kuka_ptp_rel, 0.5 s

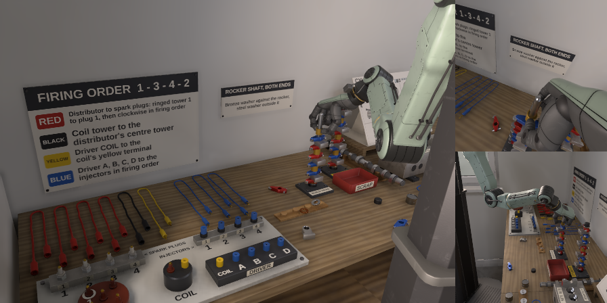R joints 12 19 89 36 -87 -24, 646 33 1024, -15 33 -93, 91 41 0, 8, tips 22 37 128, 24 74 131, 8 54 76, -14 51 68. Torso joints 812. Base. Camera -559 438 1501, 91 -6 -41, -6 -100 2

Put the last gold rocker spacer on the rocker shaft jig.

PTP_REL {A1 -0.03, A2 -0.12, A3 -0.71, A4 0.01, A5 0.67, A6 -0.46}
GRIP(15.7)
SET_thumb({thumb_x -0.2, thumb_y -6.8, thumb_z 1.1})
SET_index({index_x -1.2, index_y 8.0, index_z 0.4})
SET_middle({middle_x 0.0, middle_y 0.3, middle_z 1.3})
SET_ring({ring_x 0.0, ring_y -0.1, ring_z 1.3})
